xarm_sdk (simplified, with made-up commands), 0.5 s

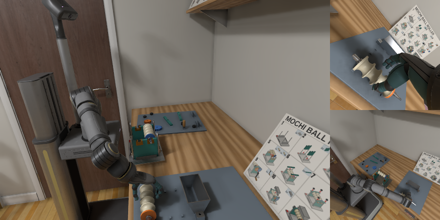R 325 -489 883, 0 0 -100, 100 2 0, 57, tips 13 4 104, 20 74 105, 6 74 105. Base. Camera 345 -1000 1391, 10 93 -37, 99 -13 -5
arm.set_servo_cartesian([324.7, -488.7, 883.3, 179.8, -0.1, 91.2])
arm.set_gripper_position(601)
arm.move_thumb(12.7, 4.4, 104.5)
arm.move_index(20.3, 73.9, 105.3)
arm.move_middle(5.8, 74.0, 105.2)
base.move(0.0, 0.0, 0.0)

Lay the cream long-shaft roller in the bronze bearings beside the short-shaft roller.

arm.set_servo_cartesian([324.2, -488.6, 854.0, 179.8, 0.0, 91.2])
arm.set_gripper_position(606)
arm.move_thumb(12.8, 4.1, 104.5)
arm.move_index(20.2, 74.1, 105.3)
arm.move_middle(5.8, 74.2, 105.2)
base.move(-0.1, -0.2, 0.0)
